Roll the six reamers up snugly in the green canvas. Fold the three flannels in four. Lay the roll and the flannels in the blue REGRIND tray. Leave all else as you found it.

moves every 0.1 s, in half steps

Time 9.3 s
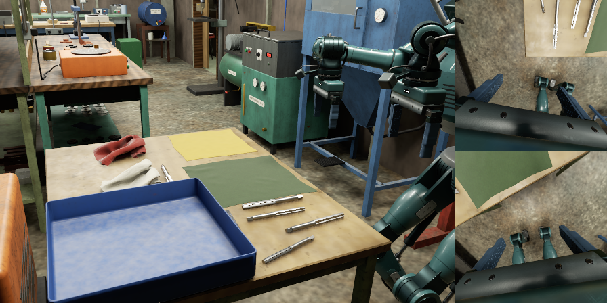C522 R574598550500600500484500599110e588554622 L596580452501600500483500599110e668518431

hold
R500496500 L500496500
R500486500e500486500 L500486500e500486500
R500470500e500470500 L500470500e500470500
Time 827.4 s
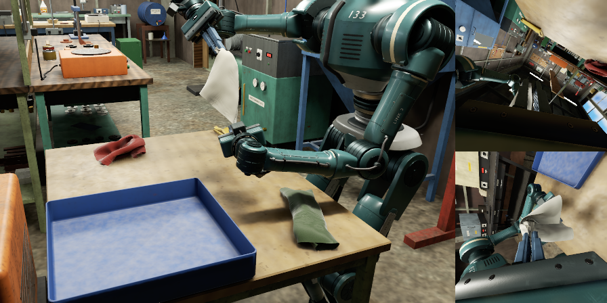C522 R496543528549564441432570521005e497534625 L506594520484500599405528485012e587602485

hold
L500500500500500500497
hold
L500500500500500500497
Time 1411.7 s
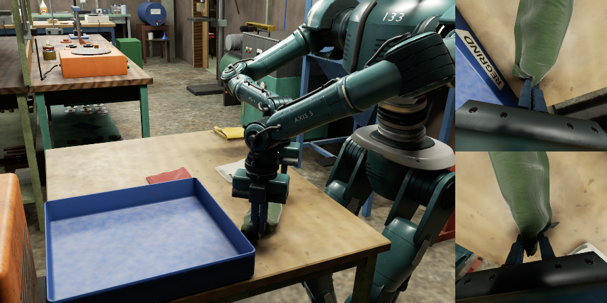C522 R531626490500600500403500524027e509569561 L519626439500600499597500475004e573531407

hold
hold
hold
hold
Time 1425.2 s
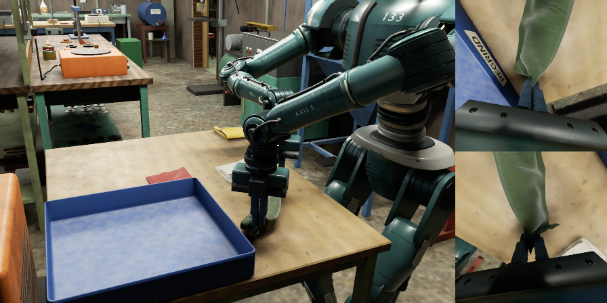C522 R532622490500600501403500524013e508567560 L519622439501600500597500476004e574529406

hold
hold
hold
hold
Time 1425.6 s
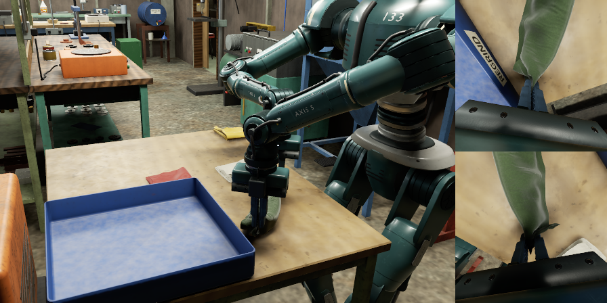C522 R532622490500600501403500524013e508567560 L519622439501600500597500476004e574529406

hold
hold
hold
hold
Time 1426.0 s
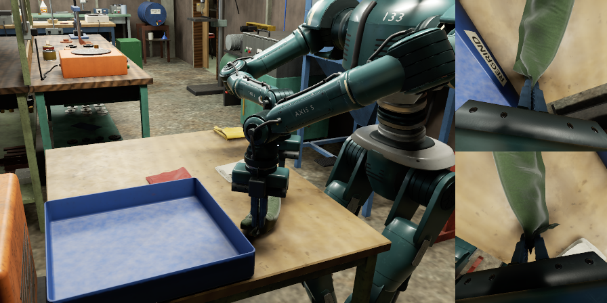C522 R532622490500600501403500524013e508567560 L519622439501600500597500476004e574529406

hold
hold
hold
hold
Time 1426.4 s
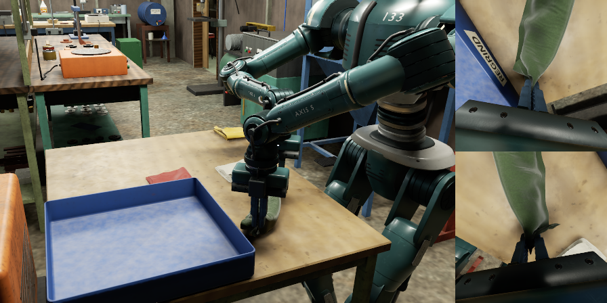C522 R532622490500600501403500524013e508567560 L519622439501600500597500476004e574529406

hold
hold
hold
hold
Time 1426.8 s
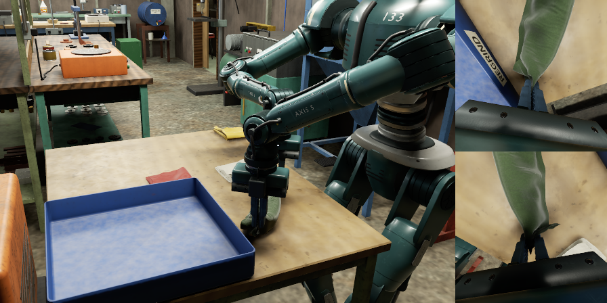C522 R532622490500600501403500524013e508567560 L519622439501600500597500476004e574529406

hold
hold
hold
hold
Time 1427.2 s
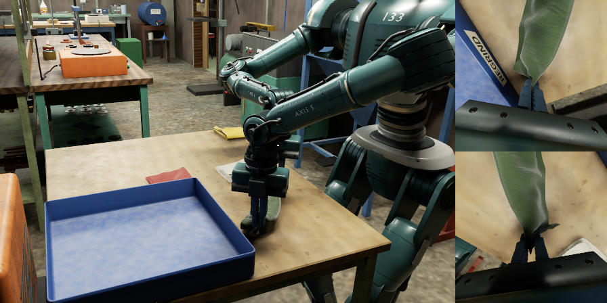C522 R532622490500600501403500524013e508567560 L519622439501600500597500476004e574529406

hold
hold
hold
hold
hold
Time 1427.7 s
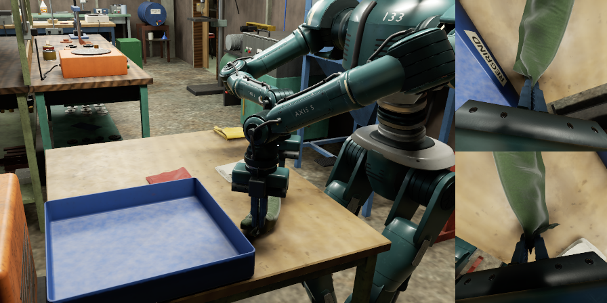C522 R532622490500600501403500524013e508567560 L519622439501600500597500476004e574529406

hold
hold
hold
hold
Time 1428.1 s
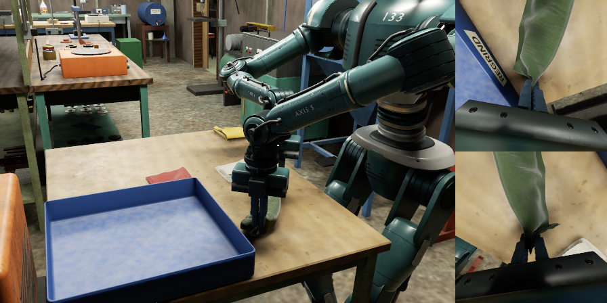C522 R532622490500600501403500524013e508567560 L519622439501600500597500476004e574529406

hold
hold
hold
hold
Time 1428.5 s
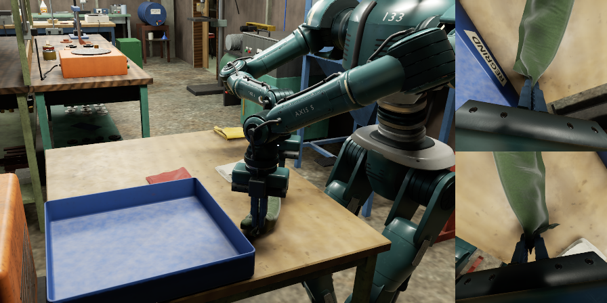C522 R532622490500600501403500524013e508567560 L519622439501600500597500476004e574529406

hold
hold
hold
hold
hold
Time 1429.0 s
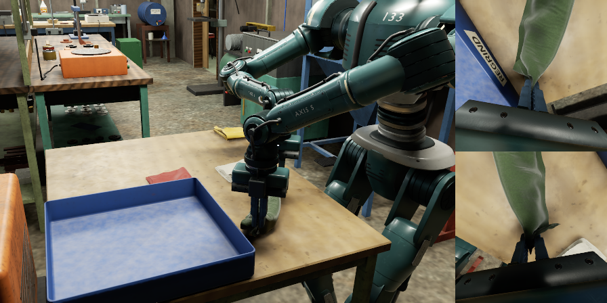C522 R532622490500600501403500524013e508567560 L519622439501600500597500476004e574529406

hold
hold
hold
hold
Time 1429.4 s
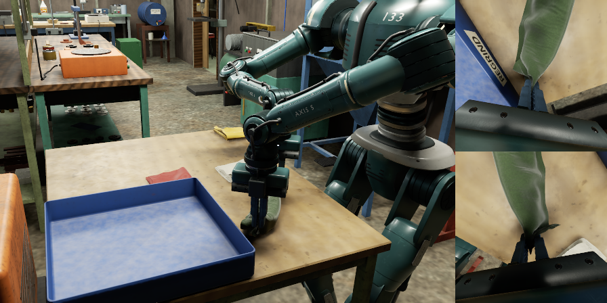C522 R532622490500600501403500524013e508567560 L519622439501600500597500476004e574529406

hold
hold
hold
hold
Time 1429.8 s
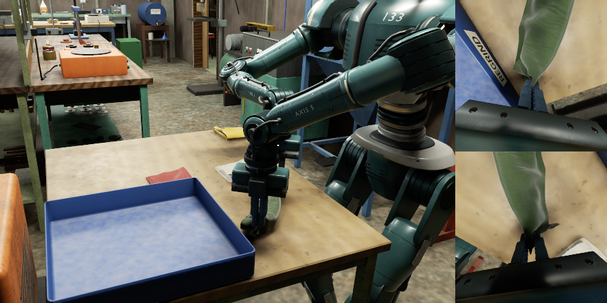C522 R532622490500600501403500524013e508567560 L519622439501600500597500476004e574529406

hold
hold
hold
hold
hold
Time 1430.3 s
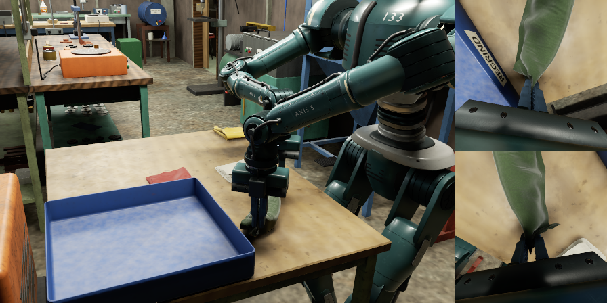C522 R532622490500600501403500524013e508567560 L519622439501600500597500476004e574529406

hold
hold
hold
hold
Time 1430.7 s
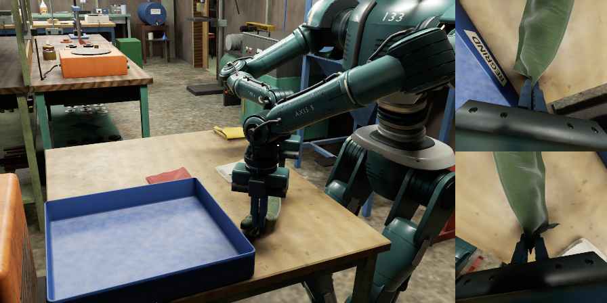C522 R532622490500600501403500524013e508567560 L519622439501600500597500476004e574529406

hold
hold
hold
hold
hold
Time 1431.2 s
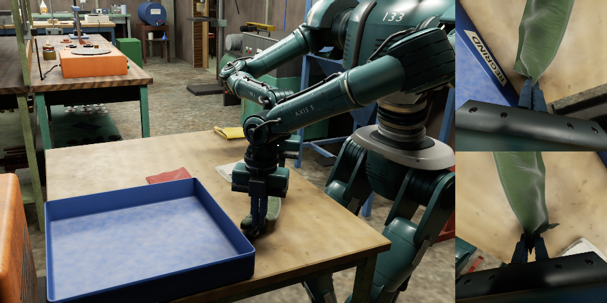C522 R532622490500600501403500524013e508567560 L519622439501600500597500476004e574529406

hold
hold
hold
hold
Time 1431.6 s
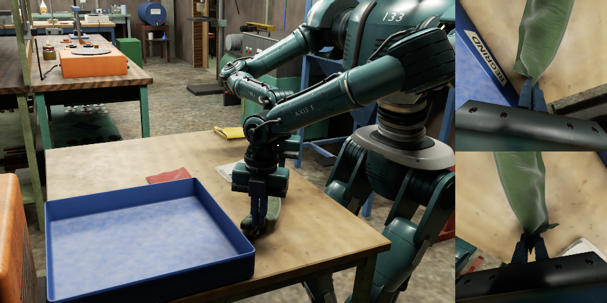C522 R532622490500600501403500524013e508567560 L519622439501600500597500476004e574529406

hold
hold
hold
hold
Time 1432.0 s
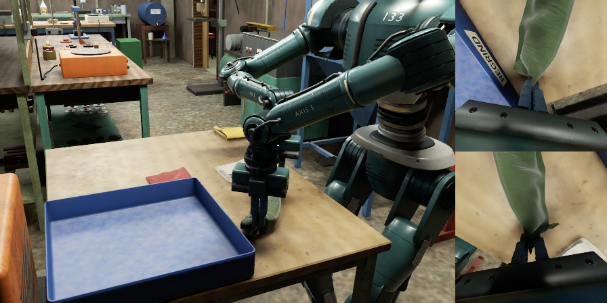C522 R532622490500600501403500524013e508567560 L519622439501600500597500476004e574529406

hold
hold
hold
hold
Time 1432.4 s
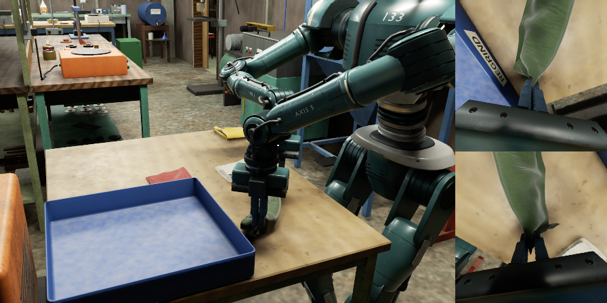C522 R532622490500600501403500524013e508567560 L519622439501600500597500476004e574529406

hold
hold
R500496500 L502496499
R498492501 L502492499
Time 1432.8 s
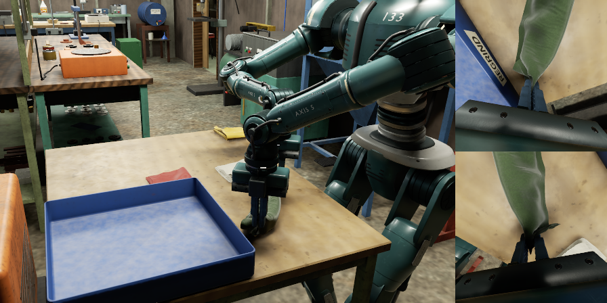C522 R532621490500600501403500524013e508567560 L519622439501600500597499476004e574529406

R496484500498496501500 L502482499500496500500
R494474501498494501500 L504474498500494500500
R494464501500494500500 L505464497500492500500e508474494
R491458500500492500500 L507460496500492500500e510472493
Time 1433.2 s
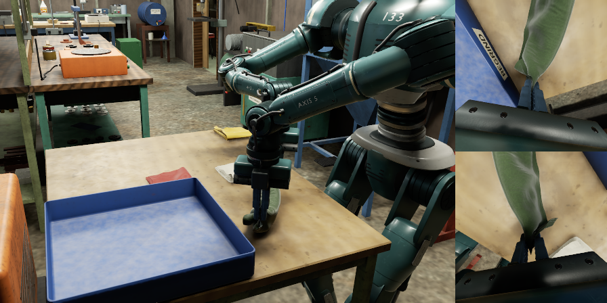C522 R530616490500600500402500520013e507565560 L520617438500600500598500481004e575526405

R488456499500490500500 L505456497500492500500e512474492
R487460500500490500500 L505458497502490499500e513476491
R481464498500488500500 L502464495502488499500e509476496
R476470496500486500500 L501470493500486500500e507482496
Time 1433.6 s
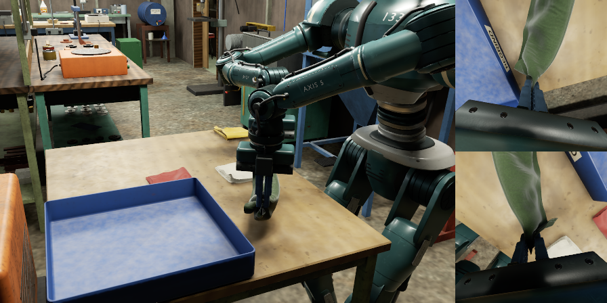C522 R527608489500600500401500512013e505561560 L521609437500600500599500489004e577521404

R470476493500486500500 L499478494500484500500
R467482492500484500500 L496480493500484500500
R464484491500482500500 L495482489500482500500
R462484492500482500500 L495484489500482500500
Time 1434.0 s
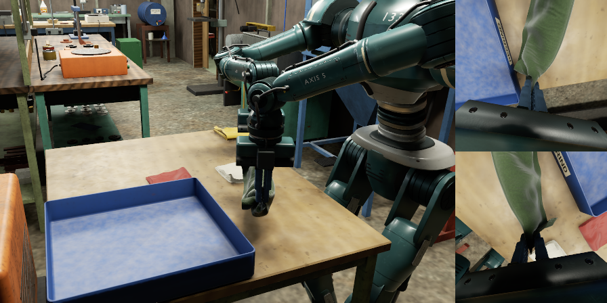C522 R519605488500600500400500499013e503557560 L520605436500600500600500501004e578519403

R462484490500484500500 L496486491500482500500
R462484490498484501500 L496486491500482500500
R463486489498484501500 L493486490500484500500
R463488489501484502500 L488488490502486499500
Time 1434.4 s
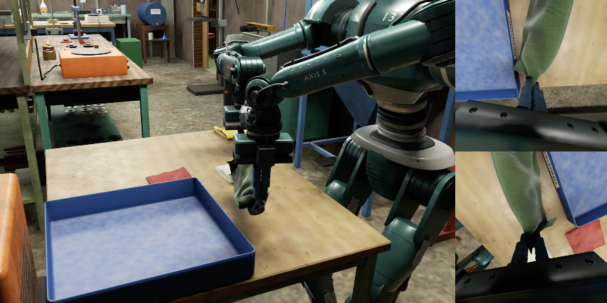C522 R512603486500600500401500489013e502554559 L519603434500600500599500512004e579518403

R462492486501488502500 L484492490502488499500
R462496486500490500500 L481494489500488500500
R462496486498490501500 L479496490501488502500
R462494486498490501500 L480496492501490502500
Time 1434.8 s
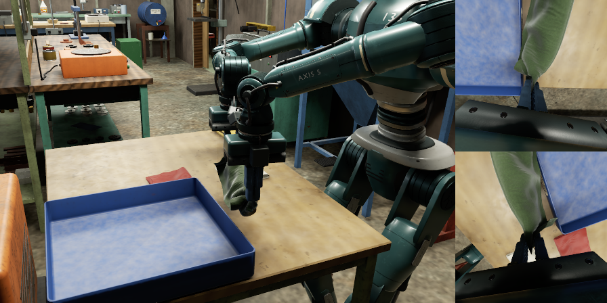C522 R503602482500600500402500479013e502552557 L514602431500600501598500522004e577519404

R461496484500490500500 L479498490500490500500e489500510
R461496484500490500500 L479496490500490500500e485496514
R462496486498490501500 L479496490500490500500e489502510
R462496486498490501500 L478496491500490500500e489506510
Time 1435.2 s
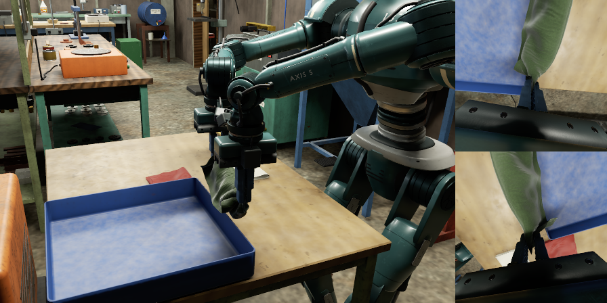C522 R494602479500600500404500472013e502551553 L510602429501600501596499529004e575519406

R461494484500490500500 L479496488500490500500
R461496484501490502500 L479496488500490500500
R461496484499490503500 L479496490501490502500
R462498486498490501500 L480498492501490502500
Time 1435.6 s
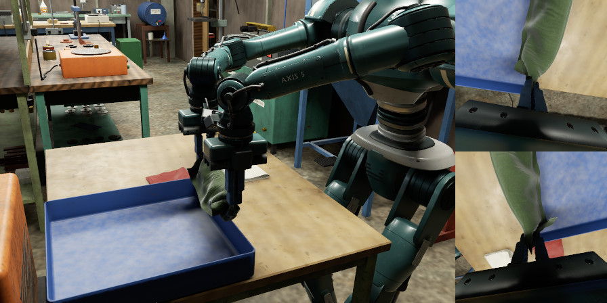C522 R486602475500600500407500464013e502549549 L505602426500600501593500536004e572521408

R463502485500492500500 L478504491500492500500
R466510486 L475510490500494500500
R470520488498498501500 L475518490
R476526492498498501500 L479526493
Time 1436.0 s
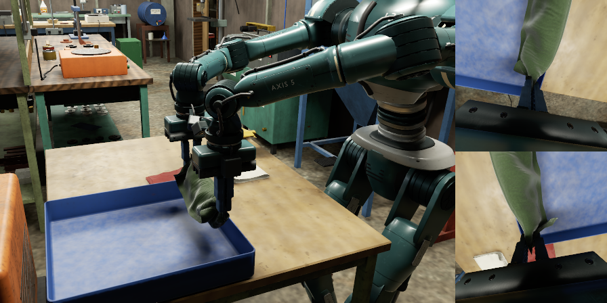C522 R479605472500600500408500461013e503549543 L500606424500600501592499539004e569525412

R486532494e506506486 L486534494
R493536495e505508488 L492536497
R496534497 L496534497
R500528500 L497526499
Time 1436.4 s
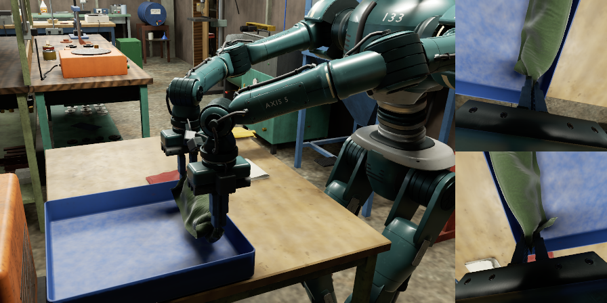C522 R477613471500600500408500461013e505551541 L498614423500600501592499539004e567531414

R501516502 L501514502
L501506502
R500498500
hold
